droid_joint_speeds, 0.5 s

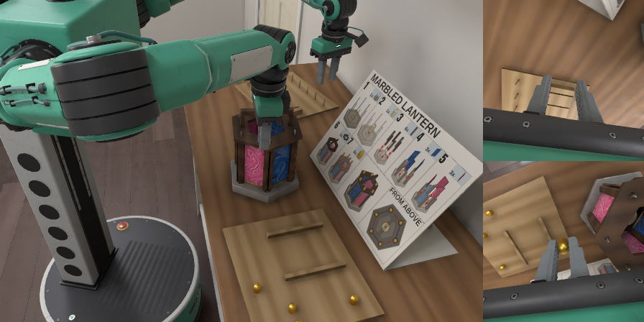R joints 118 34 -112 110 -70 78 -125, 522 -128 235, -2 -1 -100, -26 97 -1, 15. L joints 109 42 -113 88 -75 81 -7, 652 274 194, -1 0 -100, -75 -66 1, 33. Torso joints 607. Base. Camera 599 -825 740, -14 77 -63, 98 18 1

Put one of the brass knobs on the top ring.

[-0.07, -0.33, 0.05, -0.17, 0.03, -0.06, 0.15, 1.00, 0.00, 0.00, 0.00, 0.00, 0.00, 0.00, 0.00, 0.70, 0.001, 0.000, 0.000, 0.000]
